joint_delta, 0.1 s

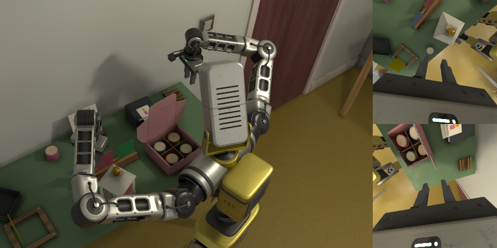R joints 131 57 -107 105 -64 103 -23, 393 -269 332, 0 0 -100, 94 -34 0, 32. L joints 135 57 -111 105 -63 101 -24, 393 271 331, 0 0 -100, -94 -34 0, 31. Torso joints 454. Base. Camera -341 813 1592, 36 -53 -76, -78 -62 7

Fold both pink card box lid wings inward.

R502502501502500501500500 B470501456
